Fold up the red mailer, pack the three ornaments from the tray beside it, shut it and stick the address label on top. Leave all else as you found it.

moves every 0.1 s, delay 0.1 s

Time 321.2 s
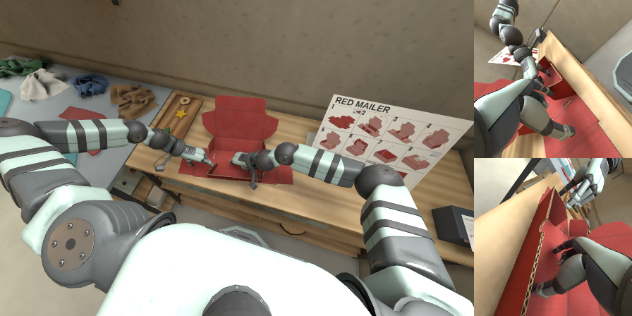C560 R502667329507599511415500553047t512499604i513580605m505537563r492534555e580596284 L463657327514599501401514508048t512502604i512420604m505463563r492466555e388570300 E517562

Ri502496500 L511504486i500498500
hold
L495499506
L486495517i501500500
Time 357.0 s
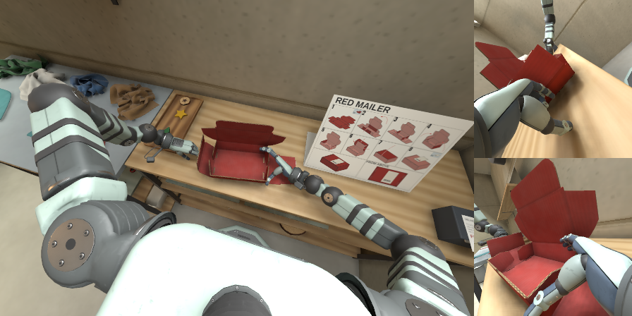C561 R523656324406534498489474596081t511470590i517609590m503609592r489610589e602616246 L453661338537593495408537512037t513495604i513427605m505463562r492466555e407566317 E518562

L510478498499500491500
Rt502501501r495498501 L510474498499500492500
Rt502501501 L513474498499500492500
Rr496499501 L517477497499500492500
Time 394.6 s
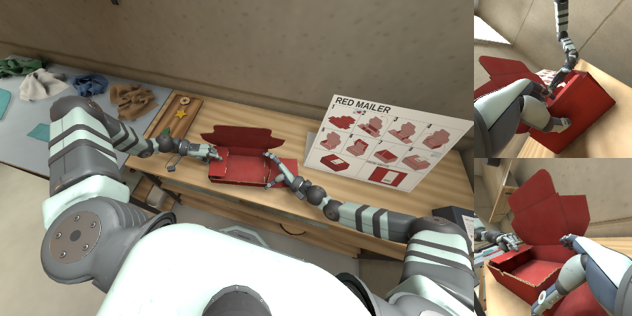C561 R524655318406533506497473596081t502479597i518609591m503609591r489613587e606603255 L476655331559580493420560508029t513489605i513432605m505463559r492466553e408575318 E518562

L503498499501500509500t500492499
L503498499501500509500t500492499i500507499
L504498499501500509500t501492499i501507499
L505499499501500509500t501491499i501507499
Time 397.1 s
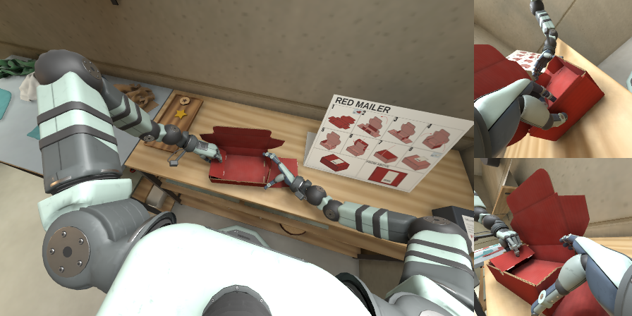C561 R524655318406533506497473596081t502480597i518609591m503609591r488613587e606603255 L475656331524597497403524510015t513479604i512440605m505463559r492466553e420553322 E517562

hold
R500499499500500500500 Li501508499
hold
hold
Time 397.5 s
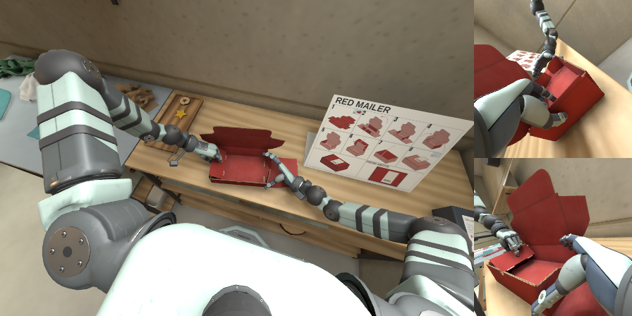C561 R524655318406534507497473596081t502480597i518609591m503609591r487612587e606603254 L475656331524597497404524510015t513479605i513440605m505463559r492466553e420553322 E517562

Lt500493498
hold
R500501499
R499501500499499501500 L499499498
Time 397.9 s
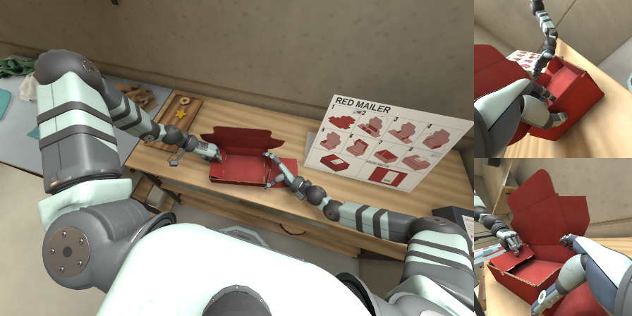C561 R524655318406534507497473596081t502480597i518609591m503609591r487612587e606603254 L475656331524597497404524510014t513478604i513441605m505463559r492466553e420553322 E517562

R499502500498499501500 L499499497500501500500
hold
hold
R499501499
hold
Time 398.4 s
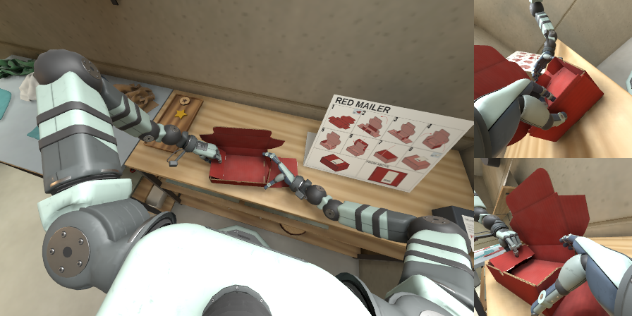C561 R524655318406533506496473596081t502480597i518609591m503609591r488613587e606603255 L475656331524597497404525510014t513478604i513441605m505463559r492466553e420553322 E517562

hold
L499500500
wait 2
L500502499500500499500
L499505499500500497500
L499504499500500497500
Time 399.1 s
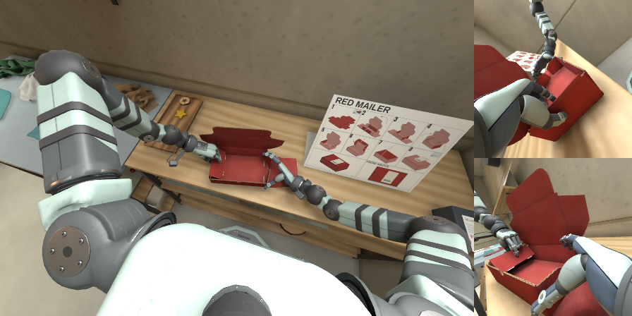C561 R524655318406533506497473596081t502480597i518609591m503609591r488613587e606603255 L475657331525597497404525510013t513478604i513441605m505463559r492466553e420554322 E517562

Lt500493499i501507499
Lt500491498i501508498r500500499
Lt500490498i501510498m500501500
hold
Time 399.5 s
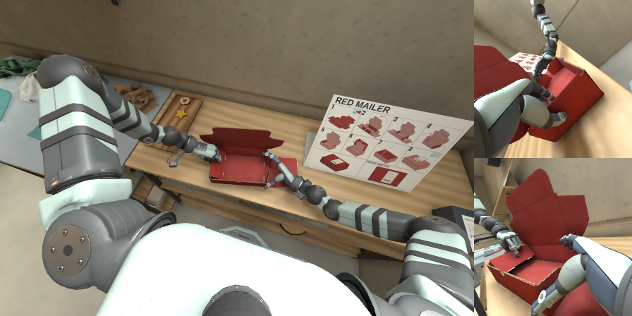C561 R524655318406533506497473596081t502480597i518609591m503609591r488613587e606604255 L475657331527596497404528510013t513478604i513442605m505463559r492466553e419555322 E518562

R500500500500500500500 L500500500t500488497i501511497m500501499
Lt500487497i501512497r500500499
Lt500485496i502513496
L500500499i502510497
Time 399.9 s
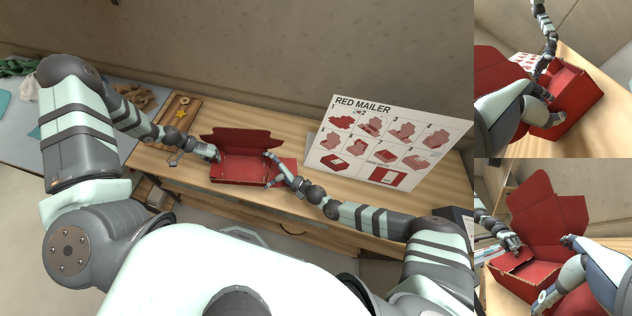C561 R524655318406533506496473596081t502480597i518609591m503609591r488612587e606604255 L475657331527596497404527510009t513476604i513446605m505463558r492466552e419555322 E517562

Lt501486496i502510497
hold
R499500499 L501500499
R499501498498500501500 L501501498i501511497
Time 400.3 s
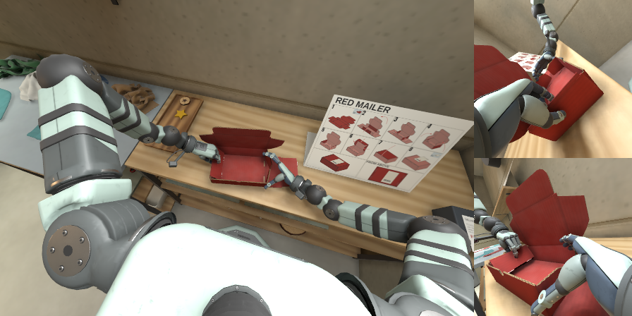C561 R524655318406533506497473596081t502480597i518609591m503609591r488612587e606603255 L475657331527596497404527510007t513475604i513446604m505463558r492466552e419555322 E517562

L502502498t501485495
Lt501484495i502513496
Lt501483494r500500499
Lt501482494i502514495m500500499
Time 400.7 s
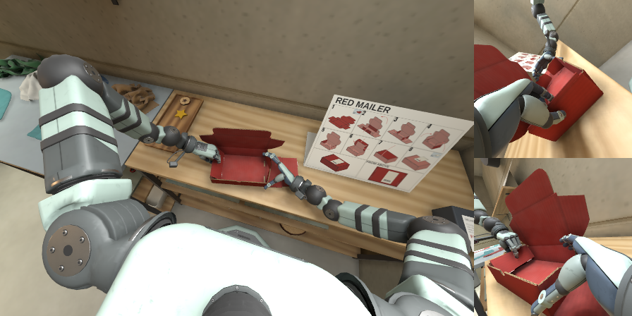C561 R524655318406533506497473596081t502480597i518609591m503609591r488613587e606604255 L475657331527596497404527510007t513475604i513447605m505463557r492466551e419555322 E518562

Lt501481493i502515494
Lt502480493i503516494r500499499
Lt502479492i503517493
R501500499500500500500 L500499499
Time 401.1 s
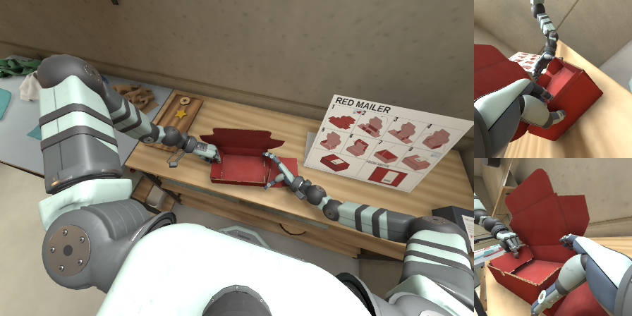C561 R524655318406533506497473596081t502480597i518609591m503609591r488613587e606604255 L475657331527596497404527510006t513474604i514447604m505463556r492465550e419555322 E517562

Lt502478491i503519492
R500500499 L501500499t502477491i504520492
Lt502475490i503523491m500500499r500500499
Lt501475489i500524489
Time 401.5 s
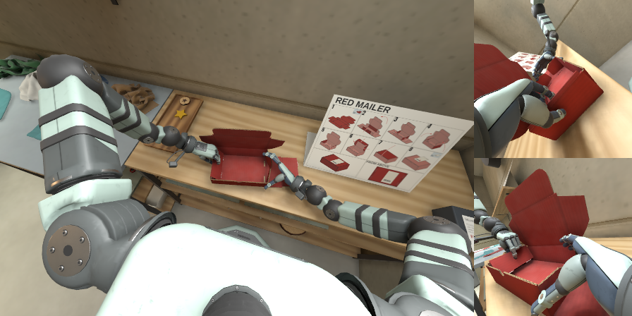C561 R524655318406533506497473596081t502480597i518609591m503609591r488613587e606603255 L475657331527596497404527510005t515473604i519447605m505463556r492465550e419555322 E517562

Lt500473488i498524488
hold
Lt503472487i503526487
R499500499 Lt504471486m500499499
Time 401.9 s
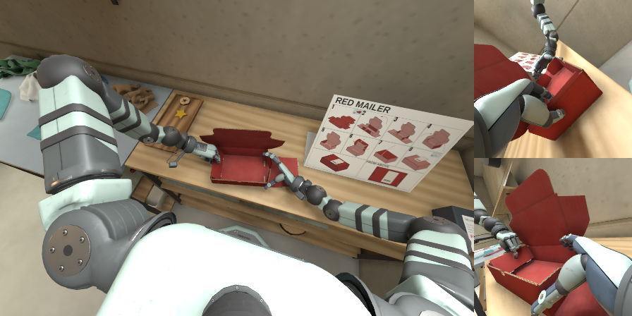C561 R524655318406533506497473596081t502480597i518609591m503609591r487613587e606603255 L475657331527596497404527510004t513472604i514448605m505463555r492465549e419555322 E517562

R498500499498500501500 L501500499t505470485i505527486r500500499
hold
Lt505469484i506529485
R499501499499500500500 Lt505468483i506530484m500500499r500499499
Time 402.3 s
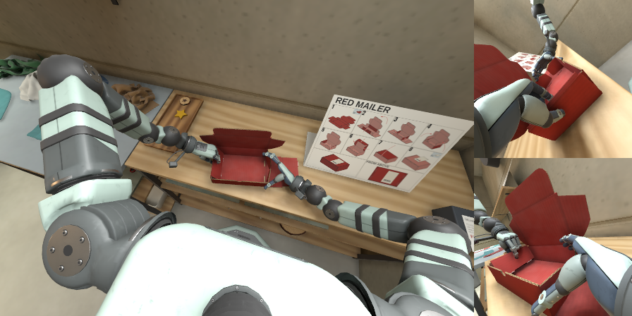C561 R524655318406533506497474596081t501480597i518609591m503609591r488613587e606603255 L475657331527596497404527510004t512472603i513448605m505462554r492465548e419555322 E517562

hold
Lt506467481i507531482
L501500499500500501500t506466480
L502499498501500505500t506465480i507532481
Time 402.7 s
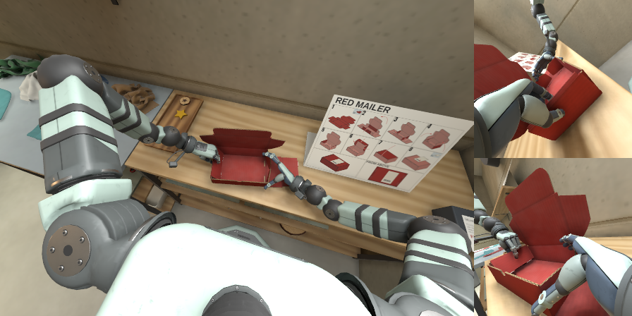C561 R524655318406533506497474596081t501480597i518609591m503609591r488613587e606603255 L475657331527596497404527510004t513471603i513448604m505462554r492464547e419555322 E517562

L503497498501500511500
L504497498501500514500
L504497499501500515500
L503501499502500516500
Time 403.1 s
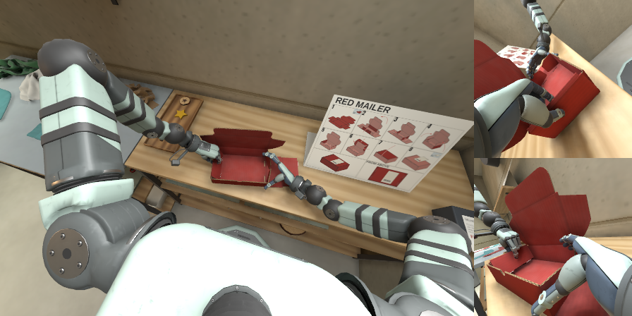C561 R524655318406533506497474596081t501479597i518609591m503609591r488613587e606603255 L475657331512599498401512511004t513472603i513449604m505462553r492464547e425549323 E517562

L503506499502500517500
L502509498501500512500
L501509498t506464478i506528483m500500499r500500499
L500506498500500500500
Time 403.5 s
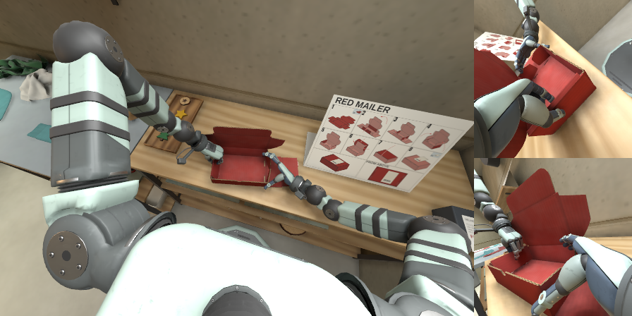C561 R523655318406533506497474596081t501480597i518609591m503609591r488613587e606603255 L475658331494600501401494511002t513472604i514452603m505462553r492464547e436543324 E517562

L499502498500500497500t505465480i506528483
L499499498499500495500
L500496499499500494500
L499496499499500491500
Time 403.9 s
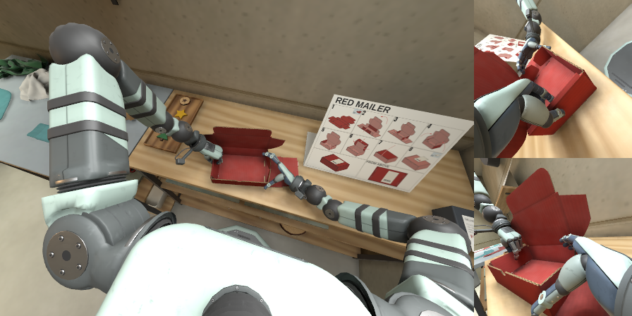C561 R524655318406533506497474596081t502479597i518609591m503609591r488613587e606603255 L475658331499600500401499511002t513472603i514452603m505462552r492464547e434544323 E517562

L499497499499500487500
L498499498498500484500
L498498499498500483500i506530481
L498498499498500483500
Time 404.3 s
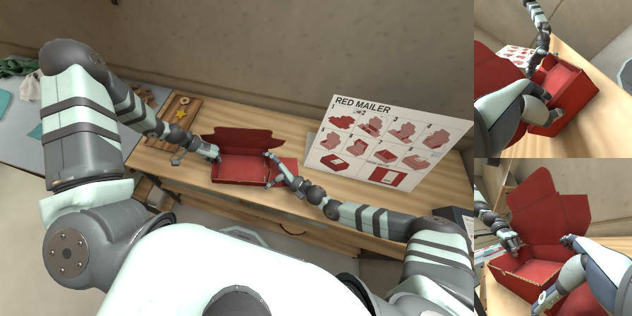C561 R524655318406533506497474596081t501479597i518609591m503609591r488613587e606603255 L475657331517599498402517510001t513470603i514451604m505463552r492464547e425549323 E517562

L499499499499500485500t505468482i507531479
L499499499499500490500
hold
hold
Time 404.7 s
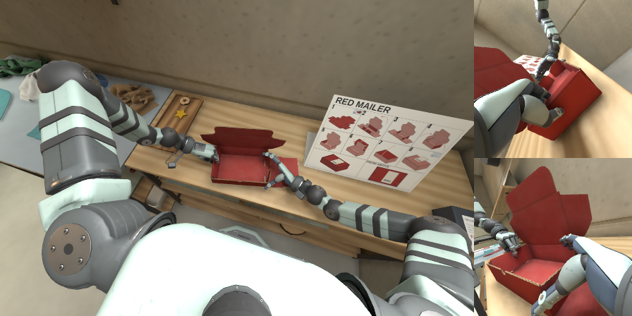C561 R524655318406533506497474596081t501479597i518609591m503609591r488613587e606603255 L474657331533594496406534510000t512469602i513450604m505462552r492464547e417558322 E518562

hold
L501503499t505470483i507533477
L501508499
L501510499
L501512499
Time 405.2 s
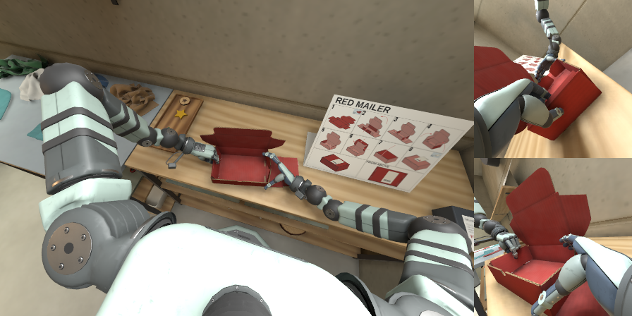C561 R524655318406533506497474596081t501479597i518609591m503609591r488613587e606603255 L474658331534594496406534510000t513469602i514450604m505462552r492464547e417559322 E517562

L501516499500500500500t505468482i506531480
L501520499
R500501501
hold
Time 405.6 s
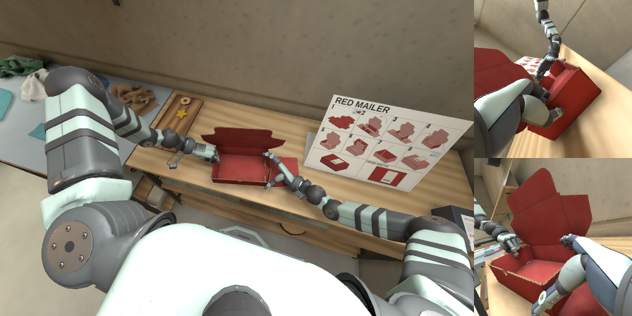C560 R524655319406533506497474596081t501479597i518609591m503609591r487613587e606604257 L475659333535593498407535511001t513469602i514451604m505461551r492464547e417561324 E517562

R501501502500500500500 L501501502500500500500
hold
hold
hold
